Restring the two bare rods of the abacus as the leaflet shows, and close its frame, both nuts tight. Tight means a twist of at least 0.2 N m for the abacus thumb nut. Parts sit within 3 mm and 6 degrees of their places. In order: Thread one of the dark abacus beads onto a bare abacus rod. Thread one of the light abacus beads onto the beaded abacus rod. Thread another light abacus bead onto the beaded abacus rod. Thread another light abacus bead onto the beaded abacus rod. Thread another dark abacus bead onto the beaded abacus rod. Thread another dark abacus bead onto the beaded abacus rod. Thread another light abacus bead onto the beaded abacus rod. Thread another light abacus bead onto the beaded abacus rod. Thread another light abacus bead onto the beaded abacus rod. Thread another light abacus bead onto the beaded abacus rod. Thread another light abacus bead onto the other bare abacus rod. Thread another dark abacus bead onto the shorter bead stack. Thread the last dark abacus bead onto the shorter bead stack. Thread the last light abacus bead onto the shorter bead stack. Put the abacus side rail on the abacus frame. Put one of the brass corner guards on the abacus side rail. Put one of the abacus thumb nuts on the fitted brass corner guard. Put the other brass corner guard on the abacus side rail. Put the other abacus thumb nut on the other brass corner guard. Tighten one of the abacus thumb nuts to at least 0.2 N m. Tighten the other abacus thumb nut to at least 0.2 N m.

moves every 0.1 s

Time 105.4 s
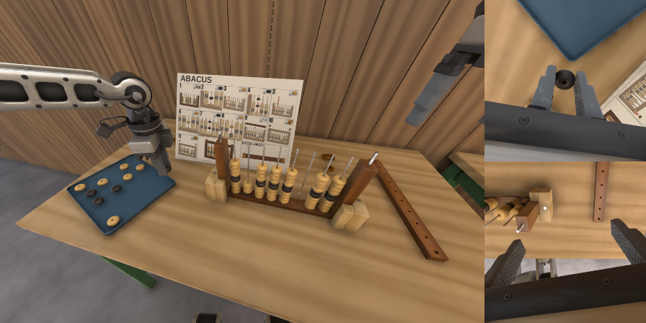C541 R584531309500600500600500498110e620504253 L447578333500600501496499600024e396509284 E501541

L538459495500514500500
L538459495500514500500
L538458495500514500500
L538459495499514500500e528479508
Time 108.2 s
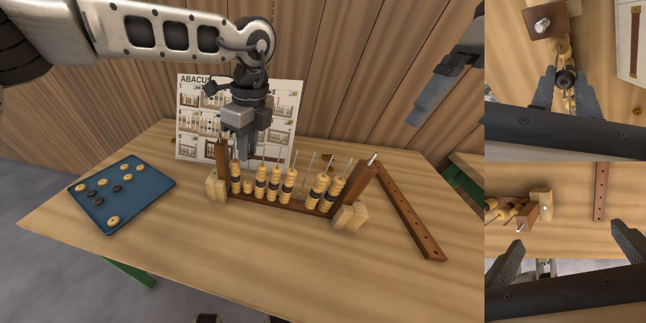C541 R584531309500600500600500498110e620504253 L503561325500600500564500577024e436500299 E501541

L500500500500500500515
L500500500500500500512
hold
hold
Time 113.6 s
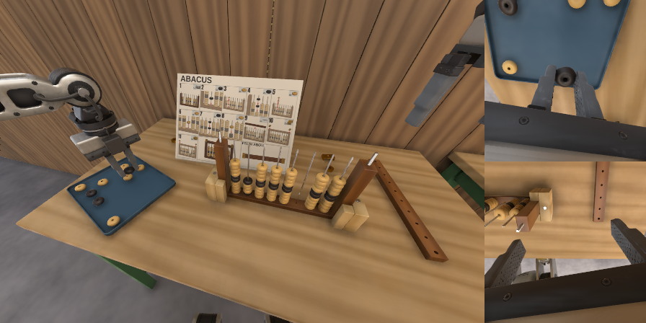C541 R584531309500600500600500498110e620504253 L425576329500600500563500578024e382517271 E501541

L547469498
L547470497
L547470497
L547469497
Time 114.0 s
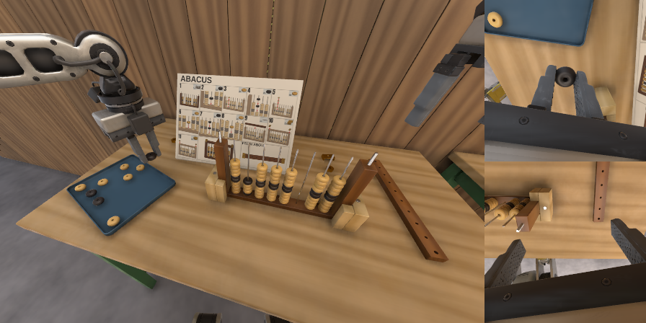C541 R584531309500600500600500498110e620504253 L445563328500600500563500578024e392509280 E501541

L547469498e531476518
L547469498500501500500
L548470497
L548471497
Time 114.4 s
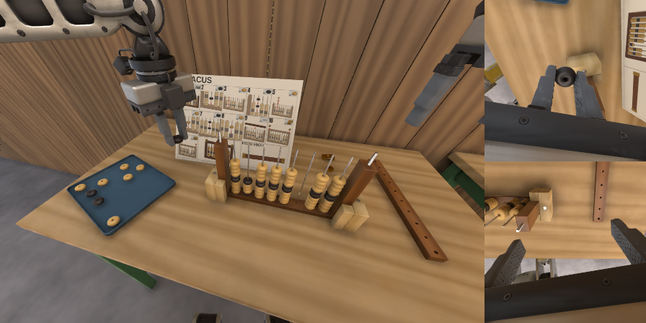C541 R584531309500600500600500498110e620504253 L466550327500600500564500577024e406499287 E501541

L549475497
L552483497
L553493497e544489511
L554501497
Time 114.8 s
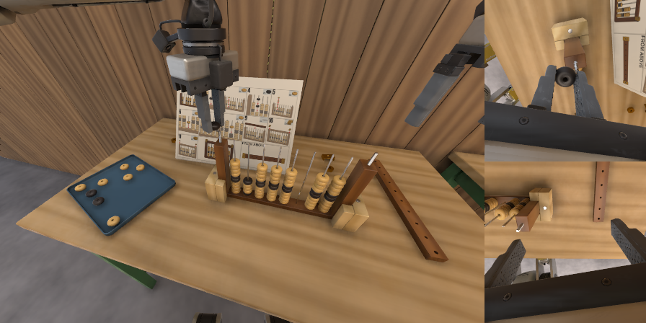C541 R584531309500600500600500498110e620504253 L488542325500600500564500577024e424493293 E501541

L547505497
L535509498
L520508500
L508503500
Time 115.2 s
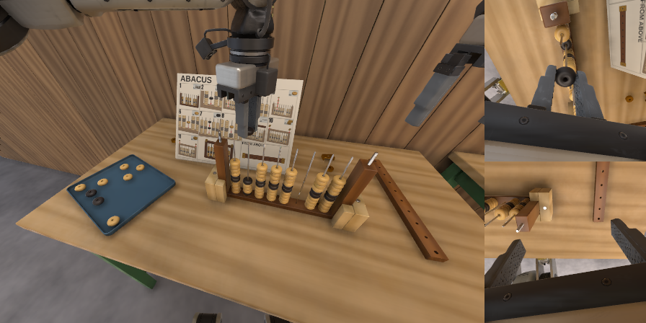C541 R584531309500600500600500498110e620504253 L503545325500600500564500577024e438494296 E501541

hold
hold
hold
L500508500
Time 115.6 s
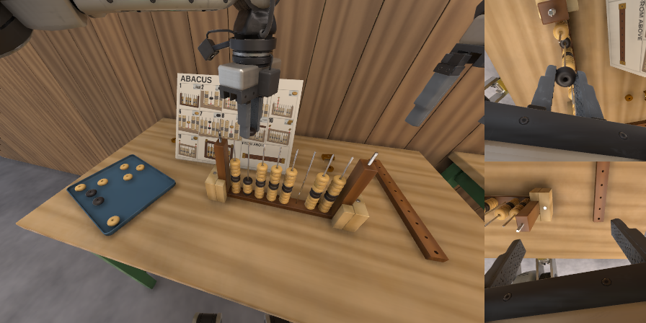C541 R584531309500600500600500498110e620504253 L504545325500600500564500577024e438494296 E501541

L500516500
L499518500
L499515500
L500516500
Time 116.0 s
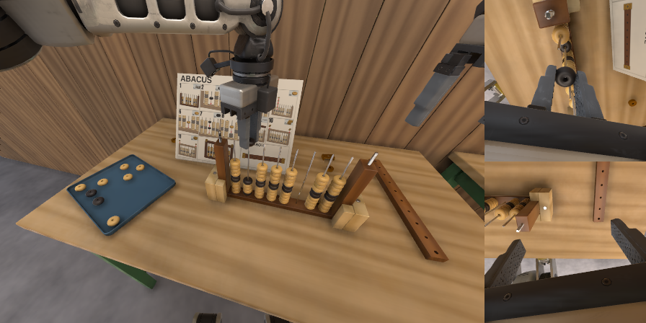C541 R584531309500600500600500498110e620504253 L504552324500600500564500577024e437496298 E501541

L500519500
L500520500
L500518500e500504502
L500511500
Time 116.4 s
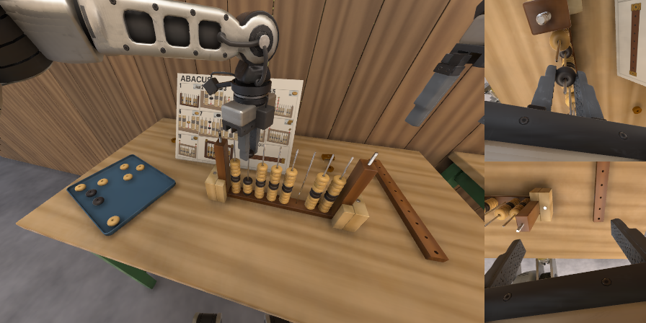C541 R584531309500600500600500498110e620504253 L504560325500600500563500577024e437499299 E501541

hold
hold
L500500500
L500500500500500500515
L500500500500500500512
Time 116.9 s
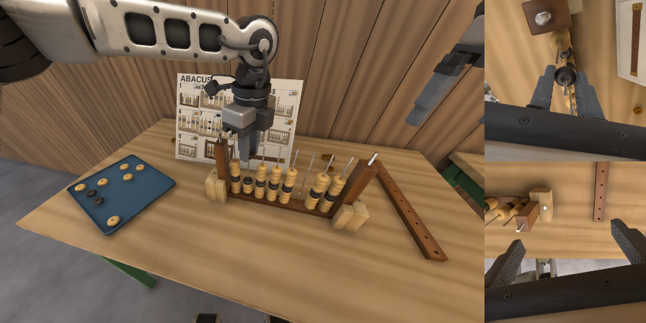C541 R584531309500600500600500498110e620504253 L504560324500600500564500577037e437499299 E501541

hold
hold
L500498500
L500485500
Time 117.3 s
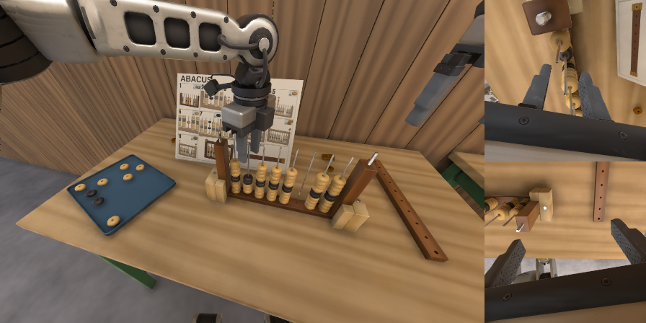C541 R584531309500600500600500498110e620504253 L504560324500600500564500577036e437499299 E501541

L499471500
L492461501
L481459504
L466471506
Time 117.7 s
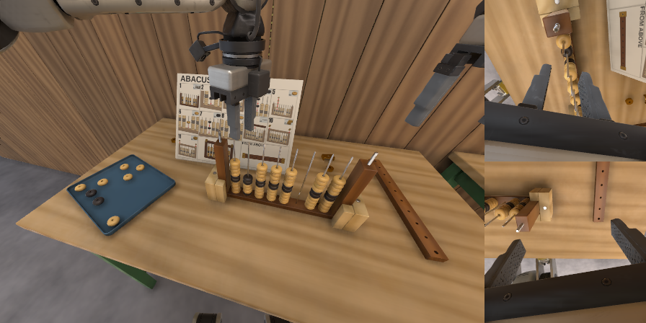C541 R584531309500600500600500498110e620504253 L498543326500600500564500577036e434494296 E501541

L454487509
L447498510e460502489
L446503510
L449512509
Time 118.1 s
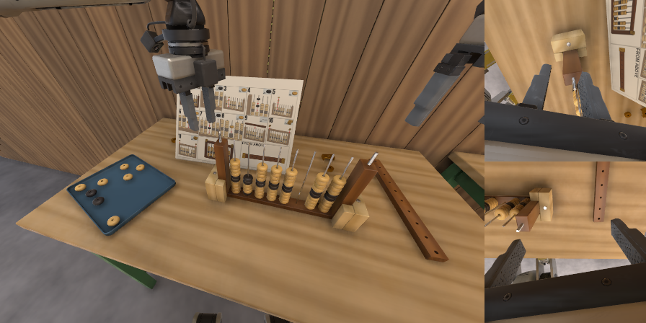C541 R584531309500600500600500498110e620504253 L476543330500600500564499577036e417495291 E501541

L451521509
L452526509
L453526508
L454527508e472515487
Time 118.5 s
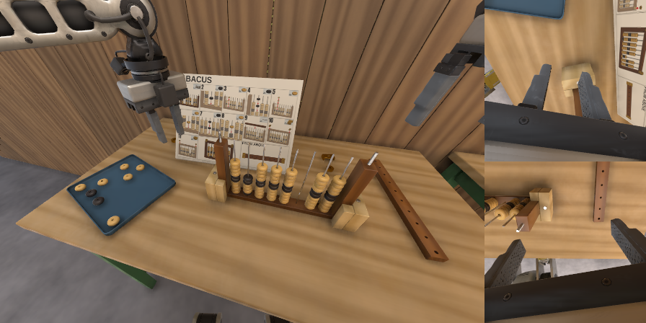C541 R584531309500600500600500498110e620504253 L455554333500600500564500577036e402503287 E501541

L454527509e475514486
L454527509
L453527509
L453526508
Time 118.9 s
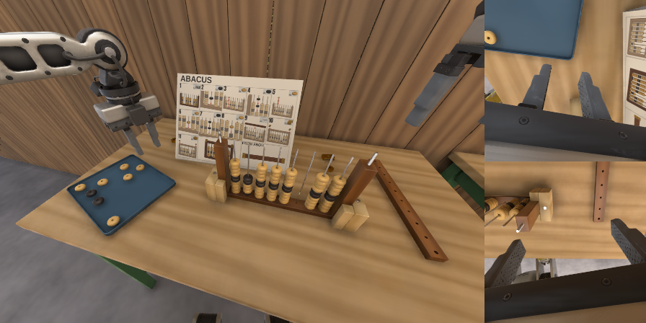C541 R584531309500600500600500498110e620504253 L435566337500600500564500577036e392510281 E501541

L454526508
L454527509
L454527509
L455527508e491512492
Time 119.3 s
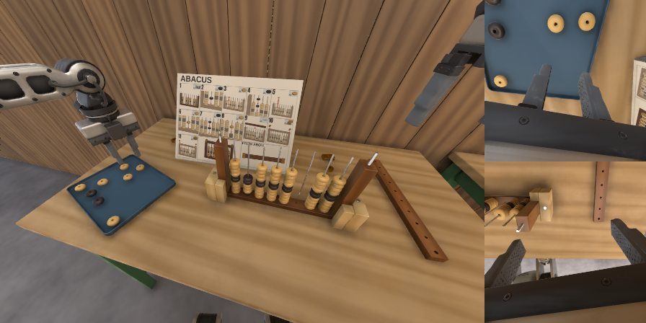C541 R584531309500600500600500498110e620504253 L415577341500600500564500577036e386517276 E501541

L460528507e494508494
L473527505e496508496
L487523502
L496514501
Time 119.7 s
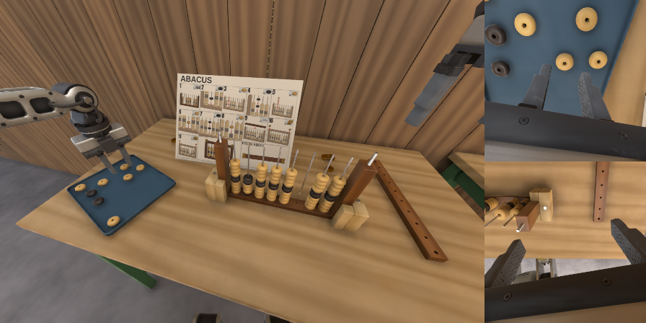C541 R584531309500600500600500498110e620504253 L405588342500600500564500577036e384521275 E501541

L499505500
hold
hold
L500507500
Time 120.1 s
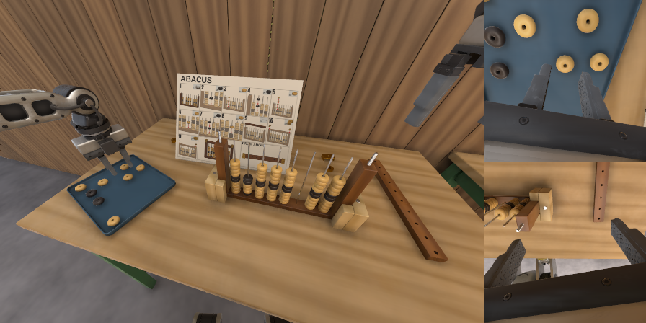C541 R584531309500600500600500498110e620504253 L405589343500600500564500577036e384522275 E501541

L500515500500499500500
L500518500
L501515500
L501512499
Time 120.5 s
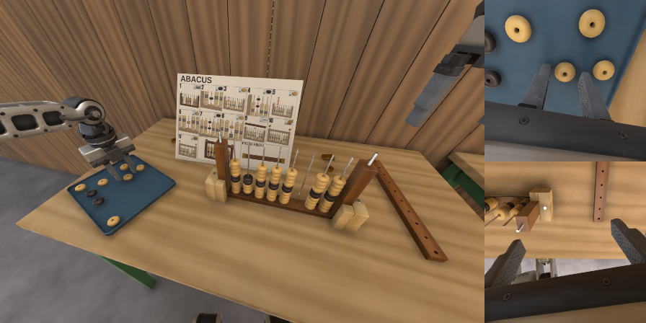C541 R584531309500600500600500498110e620504253 L405595343500600500563500578036e384524275 E501541

L500511500
L500507500
hold
L500500500
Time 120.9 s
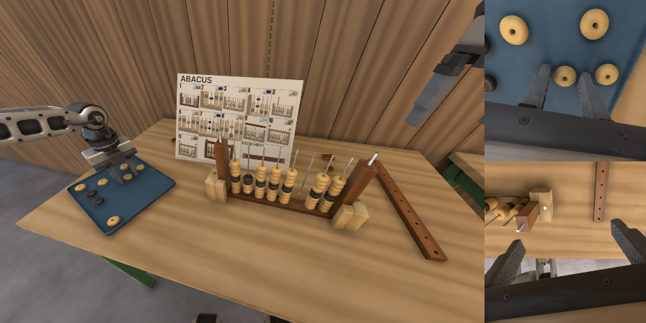C541 R584531309500600500600500498110e620504253 L405598342500600500563500578036e384525276 E501541

L500500500500500500481
hold
L500500500
hold
L500498500
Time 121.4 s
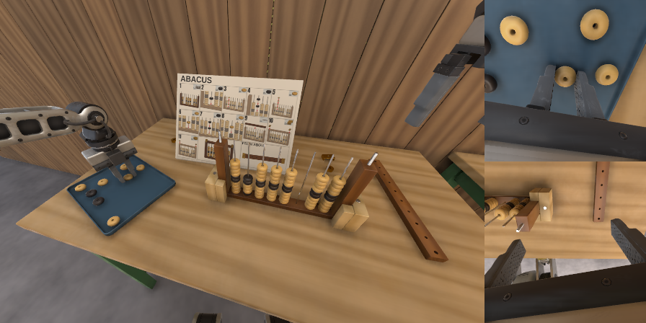C541 R584531309500600500600500498110e620504253 L405598342500600500563500578026e384525276 E501541

L503485499
L509472498
L523466496
L536466494
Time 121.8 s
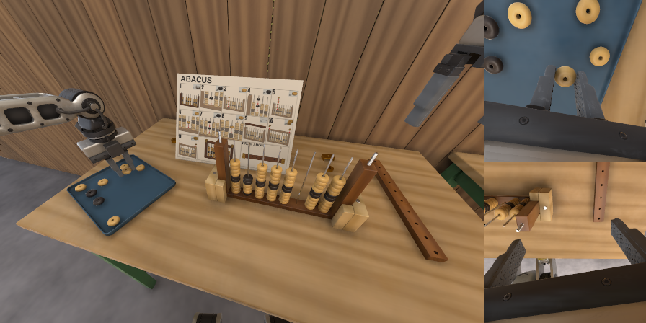C541 R584531309500600500600500498110e621504253 L410589342500600500563500578026e384522275 E501541

L544467493e508483506
L546469492e511482509
L546469491e513484511
L546469492e515482511
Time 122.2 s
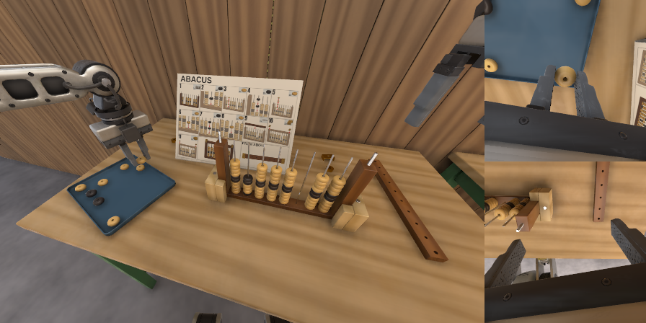C541 R584531309500600500600500498110e620504253 L429575338500600500563500578026e388515279 E501541

L546469492
L546470492
L546470492
L545470492
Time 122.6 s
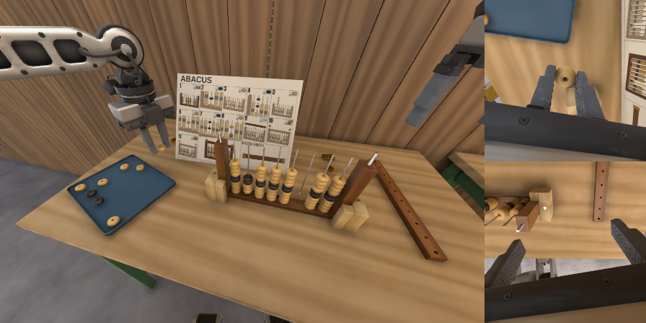C541 R584531309500600500600500498110e620504253 L449561334500600500563500578026e397507285 E501541

L546469492
L546469492
L546469492e533478510
L547472492e535479508
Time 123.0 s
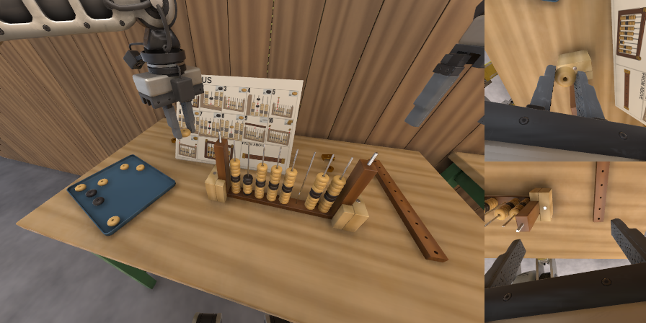C541 R584531309500600500600500498110e620504253 L469548331500600500563500578026e410499290 E501541

L549479491e537484509
L552488490500501500500e539489510
L553497491e541493510
L550504491e540497508
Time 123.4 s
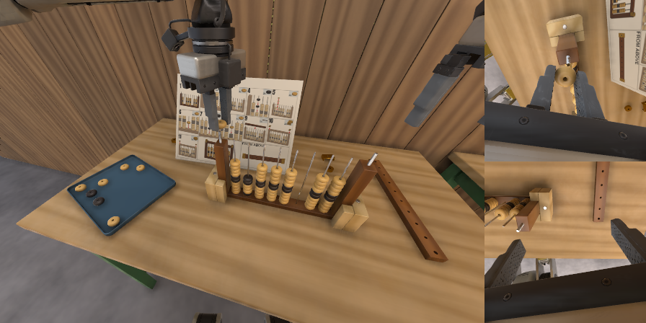C541 R584531309500600500600500498110e620504253 L491542327499600500564500577026e428493294 E501541

L540508493
L528508495
L514505498
hold
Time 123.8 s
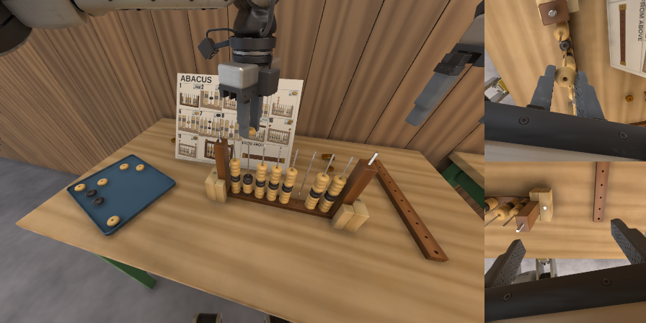C541 R584531309500600500600500498110e620504253 L504544325499600500564500577026e438494296 E501541

hold
hold
L499508500
L499516500
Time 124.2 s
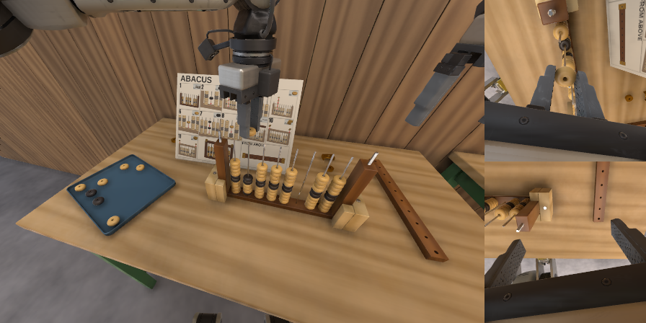C541 R584531309500600500600500498110e620504253 L504546325500600500564500577026e438494296 E501541

L500518500
L500516500
L500517500
L499519500
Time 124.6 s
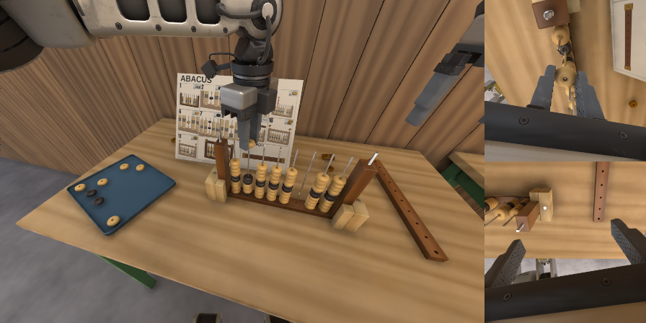C541 R584531309500600500600500498110e620504253 L504553325500600500564500577026e437497298 E501541

L500519500
L500518500
L500512500
hold
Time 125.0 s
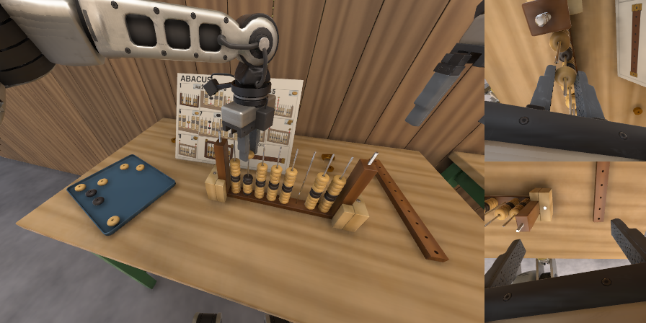C541 R584531309500600500600500498110e620504253 L504560325500600500564500577025e436500299 E501541

hold
hold
L500500500500500500514
L500500500500500500510
hold
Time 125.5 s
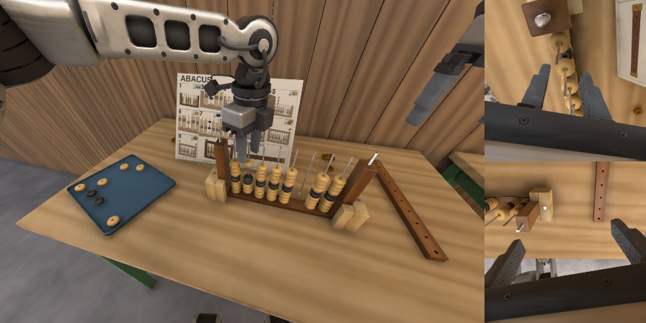C541 R584531309500600500600500498110e620504253 L504561325500600500564500577036e436500299 E501541

hold
L500491500
L500477500
L496464499500501500500e497483491
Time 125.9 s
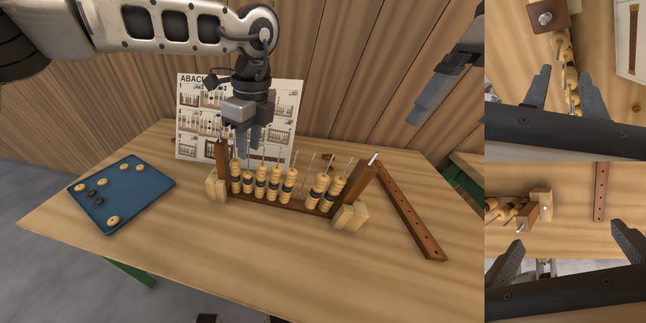C541 R584531309500600500600500498110e620504253 L504556325500600500564500577035e436499298 E501541

L487458497500503500500e490480488
L473464494500505500500
L458479490500508500500
L449494488500510500500
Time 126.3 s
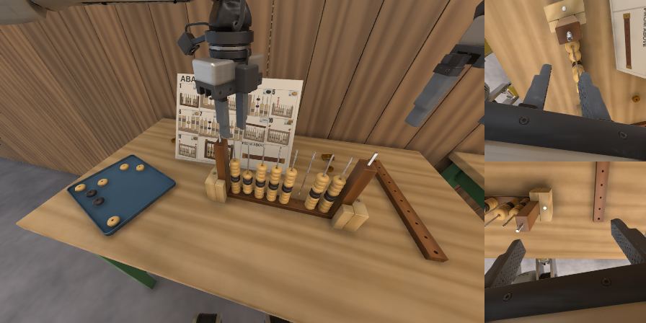C541 R584531309500600500600500498110e620504253 L493542322500600500569500572035e426493293 E501541

L446503488500510500500
L447511488500510500500
L449519488499510500500e454516481
L452526489499510501500e458518480
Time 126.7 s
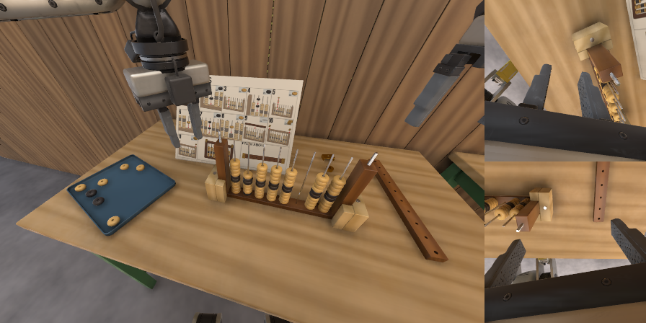C541 R584531309500600500600500498110e621504253 L470546317501600501579499561035e405498286 E501541

L454530490500509501500e461522479
L455532490500509500500e462525476
L455531490499509500500
L455531489499509501500
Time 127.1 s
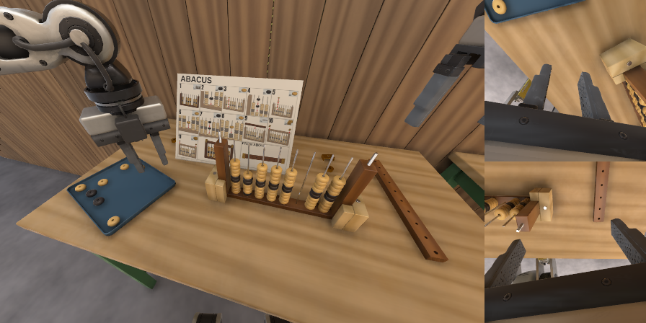C541 R584531309500600500600500498110e621504253 L450559313501600500587499549035e388509275 E501541

L455531489500509501500
L455531490500509500500
L455531490500508500500
L456531490500508501500
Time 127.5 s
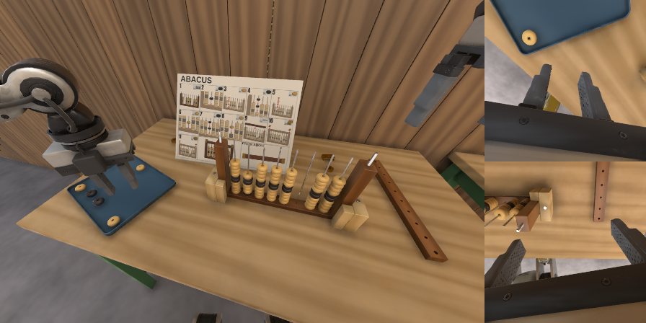C541 R584531309500600500600500498110e621504253 L431573308501600500593499537035e376521260 E501541

L458531490500508501500
L467530492500507500500
L481528495500504500500
L492521498
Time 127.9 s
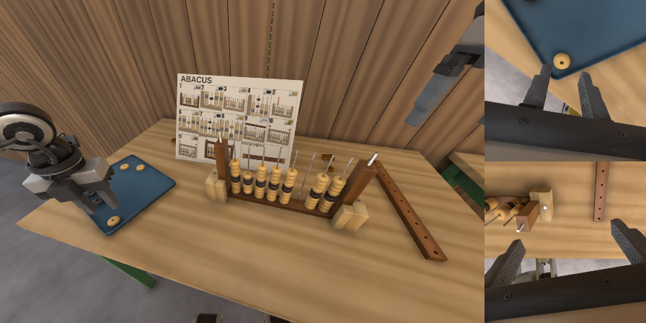C541 R584531309500600500600500498110e621504253 L417586305501600500596499528035e372529248 E501541

hold
hold
hold
L500500500
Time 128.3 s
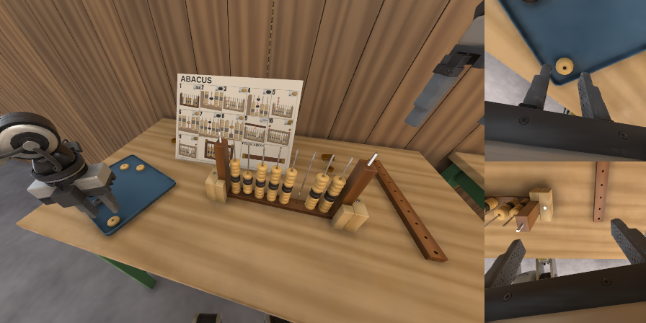C541 R584531309500600500600500498110e620504253 L416588305500600500596499528035e371529248 E501541

L500502500500501500496
L500509501
L500515501
L500517501
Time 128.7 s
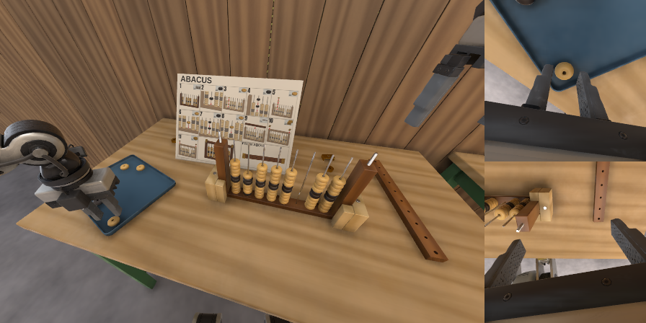C541 R584531309500600500600500498110e620504253 L416593305500600500596500527031e372529248 E501541

L500515500500500501500
L500513500
L501512500
L500507500
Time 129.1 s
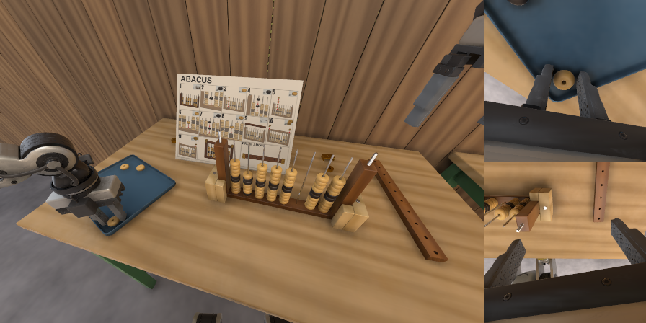C541 R584531309500600500600500498110e620504253 L416598305499600500596501527031e372530250 E501541

L500502500
hold
L500500500500500500485
hold
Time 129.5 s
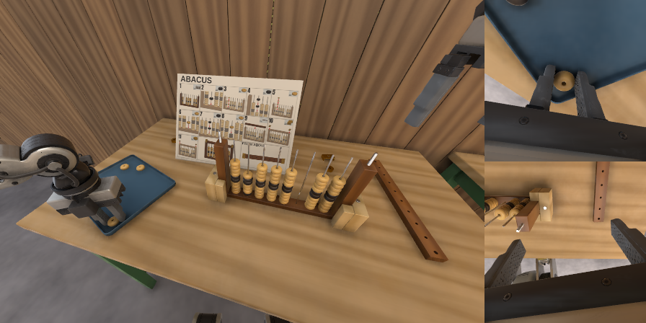C541 R584531309500600500600500498110e620504253 L416599305499600500596500527024e372530250 E501541

hold
hold
L501498500
L503486501500500500491
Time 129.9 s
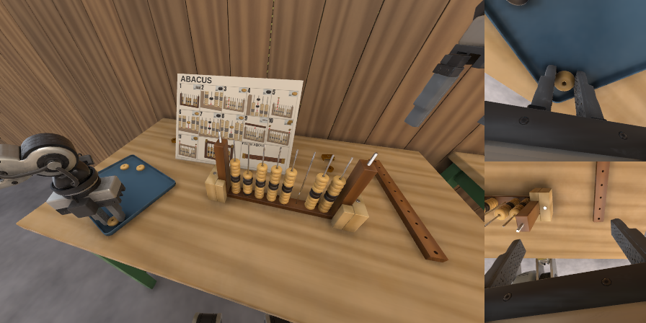C541 R584531309500600500600500498110e621504253 L417598305500600500596500527024e372530250 E501541

L507474502500499500500
L518467504500497500500e505486513
L530466507500496500500
L537466509499495500500
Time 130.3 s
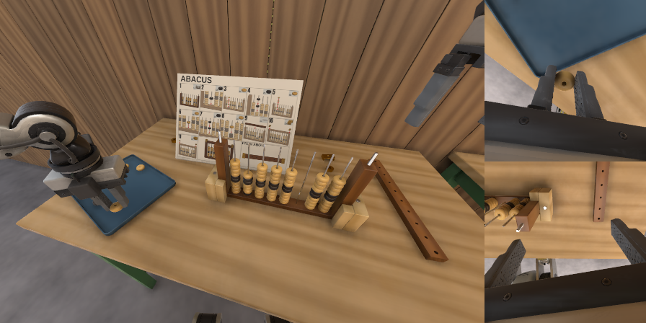C541 R584531309500600500600500498110e620504253 L426583307499600500595500532024e374525255 E501541

L540469509499494500500
L540469510500494500500
L540469510500495499500
L540469510500495499500
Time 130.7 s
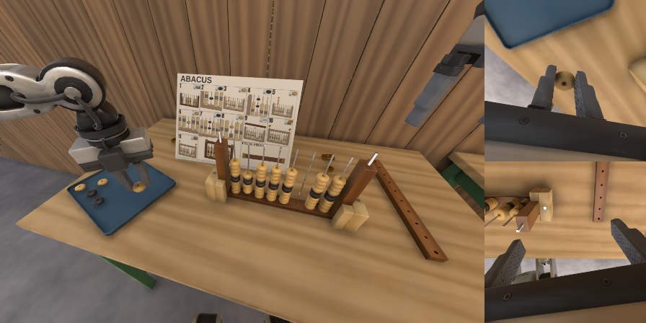C541 R584531309500600500600500498110e620504253 L443570311500600499592500539024e382516270 E501541

L540469510500494500500e527475528
L540469510500494500500e530474526
L540469510500494499500e532476523
L540469510500495499500
